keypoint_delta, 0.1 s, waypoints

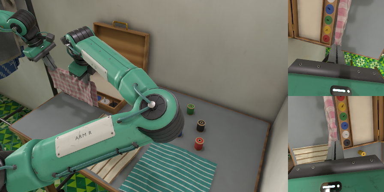R -222 476 725, -14 92 36, 50 -24 83, 2. L -384 477 821, 25 96 14, -50 25 -83, 2. Base. Camera 676, 0 61 79, 100 0 0

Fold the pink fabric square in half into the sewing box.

R507500508498501497503499504 L507500508498501497502498504 B500500500
